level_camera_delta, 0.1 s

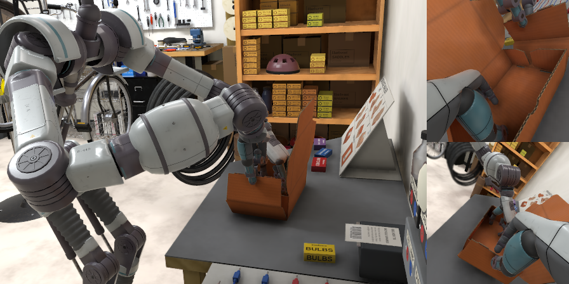R 82 449 1031, 1 100 3, 39 -3 92, 2, tips 21 43 153, 24 74 155, 8 56 79. L 159 569 1211, 0 100 -1, -62 1 78, 32, tips 21 -21 152, 22 -94 154, 9 -54 91. Base. Camera 591, -2 32 95, 100 6 0

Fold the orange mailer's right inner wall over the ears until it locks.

R494499479519500492516t500487500i498512500m500498510 L499517502502500501504t501503501i500497500m500500500 B500500500
